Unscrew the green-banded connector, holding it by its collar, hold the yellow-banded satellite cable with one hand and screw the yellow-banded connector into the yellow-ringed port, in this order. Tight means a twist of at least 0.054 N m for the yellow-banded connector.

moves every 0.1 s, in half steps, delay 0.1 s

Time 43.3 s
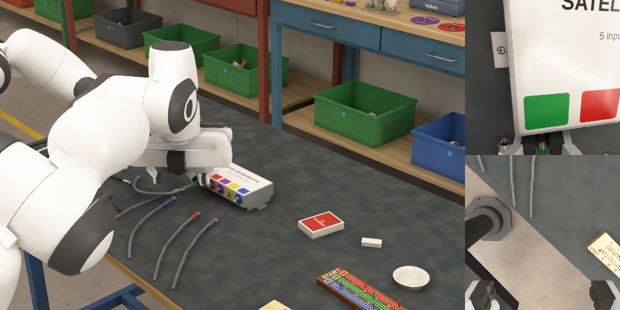C526 R472674586500599512600501493080e437616466 L473731694536593490561468428011e357635660

L501500499488498490500
hold
hold
R500500500 L500500500499500499510
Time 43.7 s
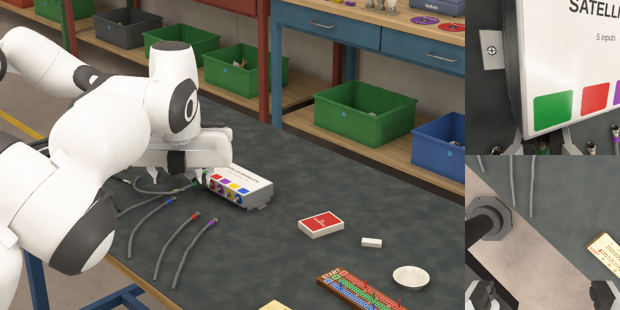C526 R472674587500599511600501493080e437616466 L473731694544588482559457432011e355635662

hold
hold
hold
hold
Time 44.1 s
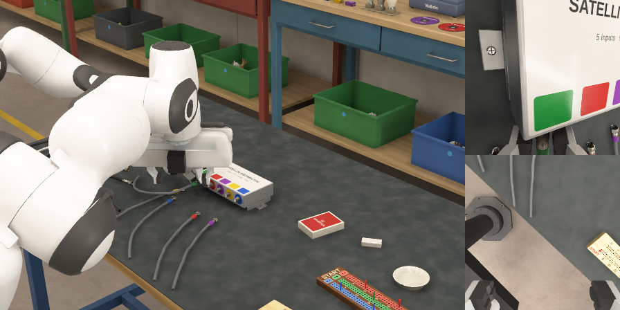C526 R472674587500599511600501493080e437616466 L473731694544588481559456432021e355635663

L500502500512500510500
L500504500530500527500
L502500496545500540500
R500500500 L499498501556500549500
